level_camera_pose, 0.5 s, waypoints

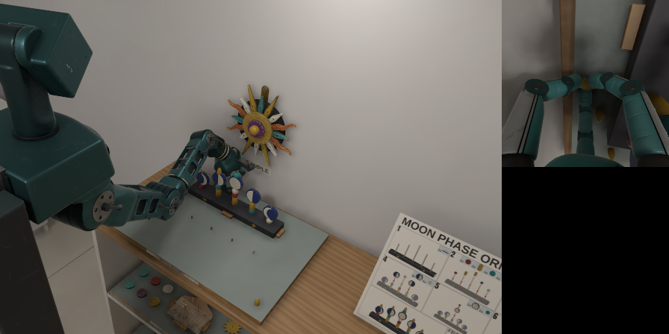R 3 918 1155, 15 98 8, -85 17 -49, 10, tips 0 -14 151, 12 7 151, -11 6 151. Base. Camera 952, 5 58 81, 100 -8 0
R501729539515598508415517451010t500500500i500500500m500500500 B500500500

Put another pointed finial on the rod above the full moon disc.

R500726539515598508415517451000t500509496i488493493m512494493
